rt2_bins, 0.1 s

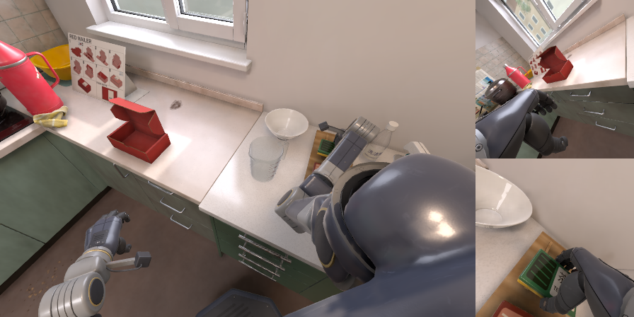R 355 -665 862, -1 0 -100, 57 -82 0, 69, tips 16 5 125, 21 89 125, 4 89 125, -13 89 122, -28 87 109. L 436 115 898, 31 -7 -95, -92 22 -31, 58, tips 15 -10 124, 21 -83 125, 4 -84 125, -13 -84 122, -27 -86 109. Base. Head -32 50. Camera 98 -43 1469, 54 -34 -77, -53 -85 0

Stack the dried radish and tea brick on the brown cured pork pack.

0 121 139 127 128 128 128 111 128 128 128 128 128 128 128 128 128 128 128 128 128 128 128 128 128 128 128 128 128 99 128 128 128 128 128 128 128 128 128 128 128 128 128 128 128 128 128 128 128 128
